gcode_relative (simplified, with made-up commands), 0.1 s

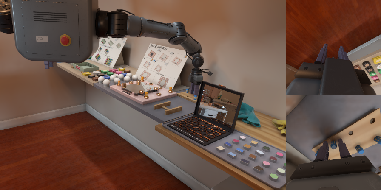R 457 -686 28, 0 0 -100, -95 -32 0, 34. L 480 270 141, 0 0 -100, 99 -12 0, 38. Base. Camera -1100 -422 543, 94 4 -33, 6 -100 5

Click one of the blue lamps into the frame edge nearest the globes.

T1 G91 G1 X0.5 Y0.5 Z-0.3 A0.2 B0.1 C0.0 S0.0
